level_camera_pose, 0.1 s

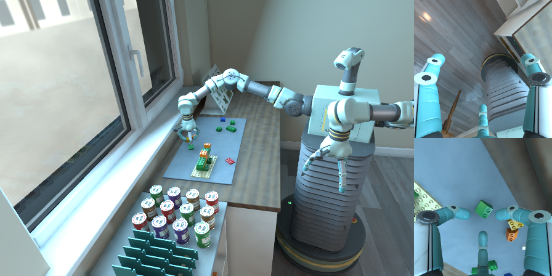R -152 781 1279, 0 100 0, -17 0 99, 47, tips 0 -32 133, 27 16 132, -28 16 132. L 396 601 713, 0 100 0, -90 0 45, 142, tips 0 82 147, 71 -41 147, -71 -41 147. Base. Camera 841, -4 51 86, 100 7 0
R462695570500600500483500599047t500500500i500500500m500500500 L599650428500600500410500545142t500500500i500500500m500500500 B500500500

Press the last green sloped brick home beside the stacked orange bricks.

R462698570500600500483500599048
